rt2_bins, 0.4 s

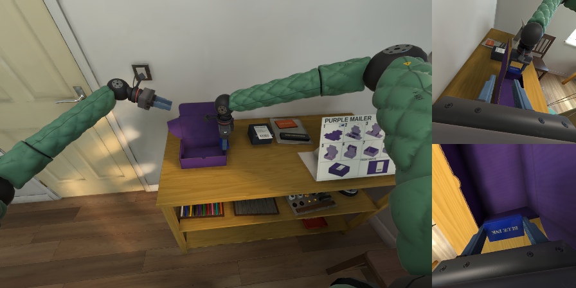R 754 -123 907, 0 0 -100, 100 -5 0, 74. L 847 124 1078, -4 -92 -40, -100 3 3, 36. Camera 149 -9 1462, 73 -9 -68, -12 -99 0

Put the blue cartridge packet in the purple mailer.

0 129 157 85 128 127 134 88 128 128 128 127 128 128 171
